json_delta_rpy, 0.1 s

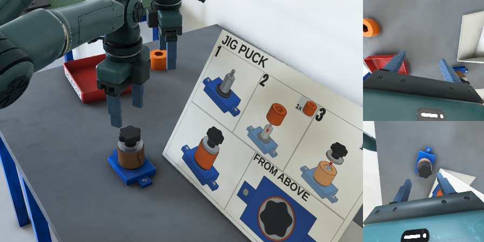R 417 95 1002, 0 0 -100, 57 82 0, 65. L 519 325 998, 0 0 -100, 8 -100 0, 88. Base. Camera 416 -657 1520, 11 80 -59, 99 -13 2

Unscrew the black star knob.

{"right": {"position": {"x": 0.8, "y": 0.7, "z": -15.3}, "rotation": {"roll": -0.2, "pitch": -0.1, "yaw": 0.2}, "grip": 0.54}}
